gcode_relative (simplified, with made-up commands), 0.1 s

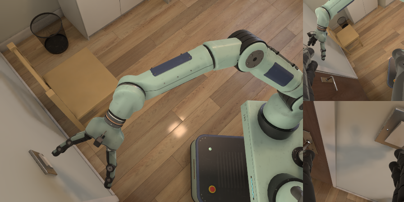R 840 99 1155, 48 67 -57, 86 -50 14, 152, tips 0 -92 177, 15 94 177, -15 90 178. L 406 184 1418, 41 -63 -66, -91 -28 -29, 152, tips 0 92 177, 15 -91 178, -15 -91 178. Camera 670 164 1909, -4 -36 -93, -100 -4 5

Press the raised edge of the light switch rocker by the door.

T1 G91 G1 X-13.2 Y-16.5 Z5.3
T2 G91 G1 X0.0 Y-0.1 Z0.0
